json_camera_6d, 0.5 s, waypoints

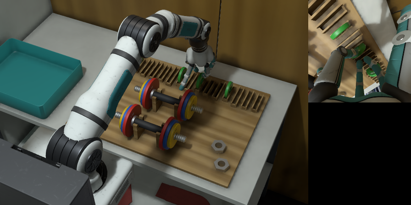R 184 -124 1825, 12 53 84, 89 31 -33, 22, tips 0 -19 147, 113 -37 129, 12 16 147, -11 15 147, -109 -35 133. Base. Camera 1354, -3 -69 -73
{"arm": {"position": [0.184, -0.124, 1.825], "rotation": [0.435, -0.788, 0.435, 0.892, 0.310, -0.330], "gripper": 0.022, "thumb": [0.000, -0.019, 0.147], "index": [0.113, -0.037, 0.129], "middle": [0.012, 0.016, 0.147], "ring": [-0.011, 0.015, 0.147], "little": [-0.109, -0.035, 0.133]}, "base": [0.000, 0.000, 0.000]}

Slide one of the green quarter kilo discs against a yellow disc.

{"arm": {"position": [0.184, -0.107, 1.844], "rotation": [0.435, -0.788, 0.436, 0.892, 0.310, -0.330], "gripper": 0.009, "thumb": [0.000, -0.012, 0.147], "index": [0.113, -0.037, 0.129], "middle": [0.007, 0.009, 0.147], "ring": [-0.007, 0.009, 0.147], "little": [-0.113, -0.037, 0.129]}, "base": [0.000, 0.000, 0.000]}
